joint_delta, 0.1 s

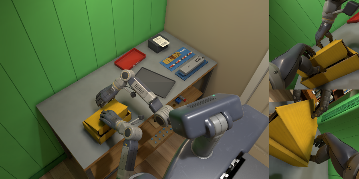R joints -3 53 4 51 42 -84 -93, 652 -60 67, 35 14 -93, -1 99 14, 42, tips 15 19 125, 21 75 126, 4 75 126, -13 76 122, -27 77 109. L joints 8 24 -56 106 -30 -76 50, 523 7 106, 48 0 -87, -87 0 -48, 47, tips 15 -14 125, 21 -76 125, 4 -77 125, -13 -74 121, -28 -74 109. Torso joints 552. Base. Camera -37 356 1147, 46 -44 -77, -70 -71 -1

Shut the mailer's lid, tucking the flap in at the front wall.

R500501499497500498497499t500500500i501500500m500500500r500500500l500500500 L482537530484576454479484t501491499i500501500m500501500r500500500l500500500 B500500500
